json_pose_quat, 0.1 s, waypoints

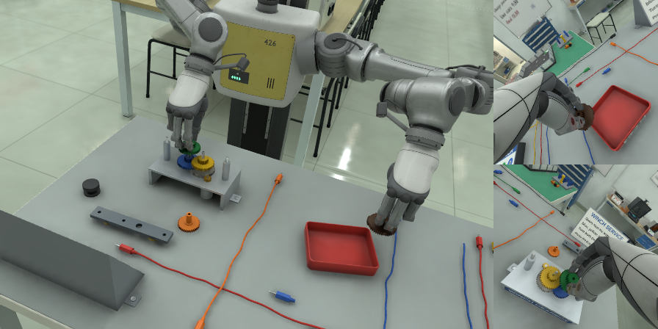R 585 -27 124, 0 0 -100, 100 -10 0, 18, tips 16 33 134, 26 68 135, 7 68 135, -11 45 65. L 673 403 128, 0 0 -100, -100 10 0, 9, tips 16 -36 134, 25 -63 135, 7 -61 135, -11 -46 63. Camera 1286 244 648, -78 -15 -61, -27 96 11
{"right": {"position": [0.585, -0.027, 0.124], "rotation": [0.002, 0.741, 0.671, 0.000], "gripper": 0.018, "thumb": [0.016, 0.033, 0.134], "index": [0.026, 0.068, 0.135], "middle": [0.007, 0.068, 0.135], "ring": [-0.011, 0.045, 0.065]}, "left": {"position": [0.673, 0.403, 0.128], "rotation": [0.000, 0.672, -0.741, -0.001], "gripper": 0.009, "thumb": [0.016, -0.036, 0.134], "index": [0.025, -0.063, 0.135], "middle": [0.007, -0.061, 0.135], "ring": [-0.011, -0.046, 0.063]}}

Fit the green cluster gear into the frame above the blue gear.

{"right": {"position": [0.586, -0.027, 0.103], "rotation": [-0.001, 0.737, 0.676, -0.002], "gripper": 0.003, "thumb": [0.016, 0.038, 0.133], "index": [0.025, 0.065, 0.134], "middle": [0.007, 0.067, 0.135], "ring": [-0.011, 0.045, 0.064]}, "left": {"rotation": [0.000, 0.676, -0.737, -0.001], "gripper": 0.000, "thumb": [0.019, -0.043, 0.133], "index": [0.025, -0.058, 0.134], "middle": [0.007, -0.058, 0.134], "ring": [-0.011, -0.045, 0.064]}}
